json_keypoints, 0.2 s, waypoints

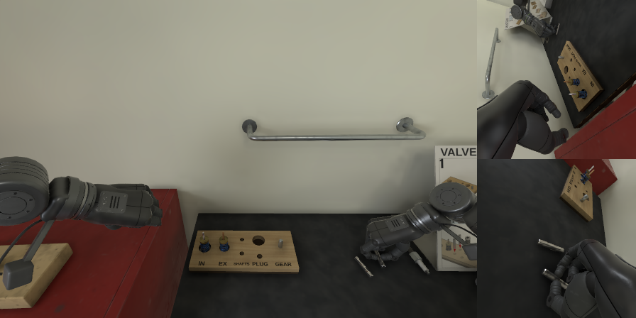R 584 -275 -4, 7 0 -100, 0 100 0, 0, tips 17 36 106, 19 56 107, 7 44 65, -10 42 58, -22 41 52. L 470 263 167, 56 12 -82, -21 98 0, 9, tips 15 -30 124, 15 -64 126, 7 -44 74, -10 -40 66, -21 -39 60. Base. Head 9 20. Camera 163 14 503, 87 14 -48, 15 -99 -2
{"right": {"points": [576.1, -275.4, 115.8, 584.3, -285.3, -3.9, 584.3, -265.3, -3.9], "thumb": [17.5, 35.6, 105.7], "index": [18.8, 56.0, 107.2], "middle": [6.6, 44.2, 64.7], "ring": [-9.8, 41.5, 57.7], "little": [-21.6, 41.3, 52.4]}, "left": {"points": [402.6, 248.5, 265.5, 466.9, 277.3, 167.2, 472.9, 248.8, 167.2], "thumb": [15.2, -29.8, 124.3], "index": [15.0, -64.3, 125.6], "middle": [6.6, -43.5, 74.2], "ring": [-9.6, -40.3, 66.3], "little": [-21.2, -39.0, 59.8]}, "base": [0.0, 0.0, 0.000], "head": [0.148, 0.351]}

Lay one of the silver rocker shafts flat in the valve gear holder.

{"right": {"points": [576.1, -276.5, 122.5, 584.5, -286.5, 2.8, 584.5, -266.1, 2.9], "thumb": [17.7, 38.5, 104.5], "index": [19.7, 53.4, 106.0], "middle": [6.6, 44.3, 64.7], "ring": [-10.6, 42.2, 57.0], "little": [-20.8, 40.5, 53.1]}, "left": {"points": [402.6, 248.4, 265.6, 466.9, 277.0, 167.3, 472.9, 248.7, 167.2], "thumb": [15.2, -29.5, 124.3], "index": [15.5, -64.7, 124.9], "ring": [-9.6, -40.3, 66.4], "little": [-20.7, -39.1, 59.9]}}
